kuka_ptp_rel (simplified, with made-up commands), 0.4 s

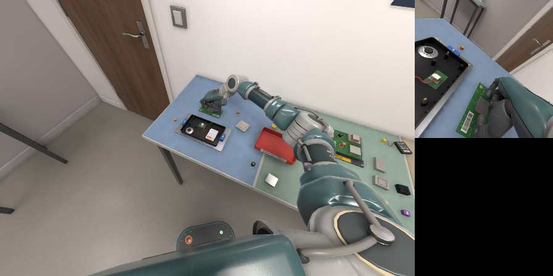R joints 58 34 -62 63 86 -53 -39, 670 -140 6, 2 3 -100, 60 80 4, 24, tips 16 19 106, 16 74 108, 7 43 74, -10 40 66, -22 39 59. Torso joints 730. Base. Head -11 57. Camera 124 -17 587, 54 -10 -84, -19 -98 0

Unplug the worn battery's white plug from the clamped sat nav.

PTP_REL {A1 1.49, A2 3.93, A3 -0.09, A4 10.05, A5 -2.71, A6 -2.43, A7 8.62}
GRIP(8.9)
SET_thumb({thumb_x 1.1, thumb_y 11.4, thumb_z 0.0})
SET_index({index_x 0.7, index_y -10.9, index_z -0.2})
